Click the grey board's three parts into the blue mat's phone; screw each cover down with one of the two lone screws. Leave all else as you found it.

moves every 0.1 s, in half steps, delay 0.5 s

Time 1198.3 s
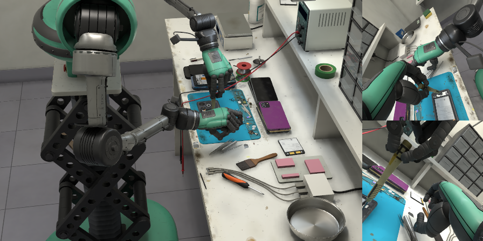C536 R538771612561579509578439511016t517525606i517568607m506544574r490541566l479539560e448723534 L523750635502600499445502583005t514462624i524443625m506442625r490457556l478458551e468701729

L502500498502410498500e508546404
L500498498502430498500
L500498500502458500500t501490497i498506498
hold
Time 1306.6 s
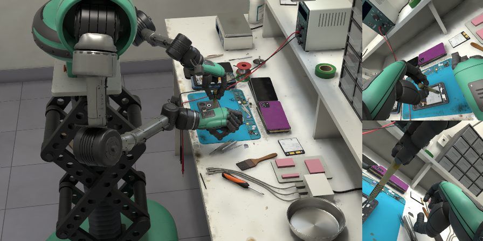C536 R538771612561579509578439511016t517525606i517568607m506544574r490541566l479539560e448723534 L525752633503600504408504462005t515462624i524443625m506442624r490457556l478458551e463724697

hold
L500502500
L500504500
L500504502
L502504504498502500500
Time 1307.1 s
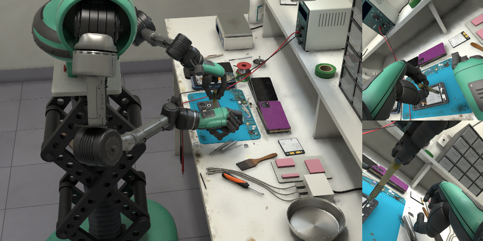C536 R538771612561579509578439511016t517525606i517568607m506544574r490541566l479539560e448723534 L525752633503600504408504462005t515462624i524443625m506442624r490457556l478458551e463724697

L502504504498514500500
L500502504498528500500
L498502502500546500500
L500504502500558500500
L500502502500564500500
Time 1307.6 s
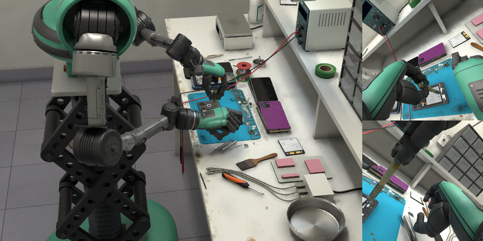C536 R538771612561579509578439511016t517525606i517568607m506544574r490541566l479539560e448723534 L525752634503600504407504462005t515462624i524443625m506442624r490457556l478458551e463724697

L500502502500564502500
L500502502500556500500
L500502502500544500500
L500502502500524500500
